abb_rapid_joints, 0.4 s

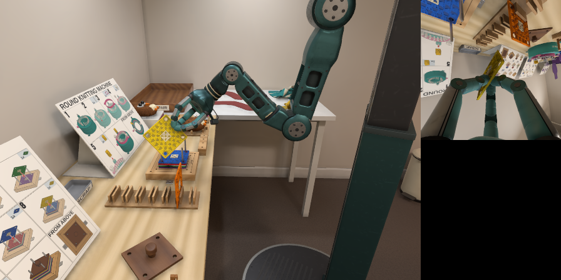R joints -22 2 133 0 -90 -84, 435 248 203, 30 82 -49, -67 55 51, 0, tips 0 -12 152, 5 3 150, -5 3 151. Torso joints 695. Base. Camera -50 853 503, 47 -78 -41, -86 -51 -1
MoveAbsJ [-22.4,2.4,133.2,0.2,-90.0,-84.3], vmax, fine, tool0;
g_MoveTo 0.0;
Set_thumb [0.0,-12.0,151.9];
Set_index [5.0,2.9,150.5];
Set_middle [-5.2,3.0,150.9];
Set_torso [694.6];
Set_base [0.0,0.0,0.0];

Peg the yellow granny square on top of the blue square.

MoveAbsJ [-17.6,-7.9,130.2,4.4,-79.3,-55.6], vmax, fine, tool0;
g_MoveTo 42.4;
Set_thumb [0.0,20.6,128.0];
Set_index [-29.7,-17.3,114.2];
Set_middle [29.6,-16.9,115.1];
